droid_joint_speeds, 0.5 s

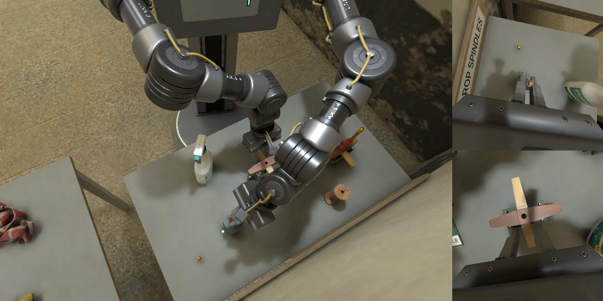R joints 93 -15 -118 90 -60 -11 -5, 462 89 801, 23 8 -97, 34 -94 0, 36. L joints 89 4 -104 58 -46 15 -103, 668 -44 880, 15 -51 -85, -96 -28 0, 9. Torso joints 702. Base. Camera 775 -99 1604, -39 8 -92, 16 99 2

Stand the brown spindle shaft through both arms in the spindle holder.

[0.19, 0.23, 0.14, 0.72, -0.18, -0.15, 0.42, 0.67, 0.21, 0.08, 0.10, 0.18, -0.16, 0.04, 0.12, 1.00, 0.000, 0.000, 0.000, 0.000]
